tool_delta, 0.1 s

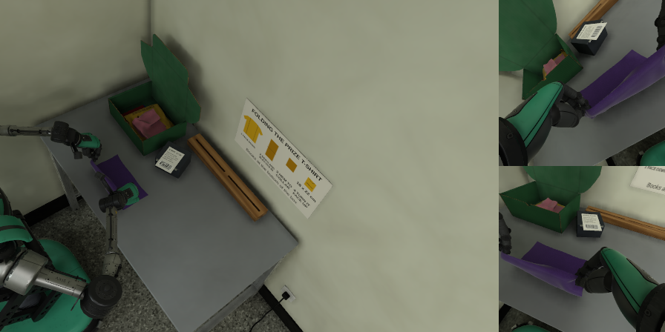R -225 1426 752, -37 89 27, 74 10 67, 0, tips 14 41 125, 21 50 126, 5 49 125, -13 47 122, -28 49 109. L -365 1424 901, -9 99 -6, -79 -11 -60, 0, tips 14 -53 119, 27 -51 125, 3 -57 126, -12 -49 122, -27 -50 109. Base. Camera 1534, 16 82 54, 98 -19 0

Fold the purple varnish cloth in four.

R499515504513498505501t506537481i497479490m500491495r500500500 L498486505487500500500t505482489i492514493m501511494r500500500l500500500
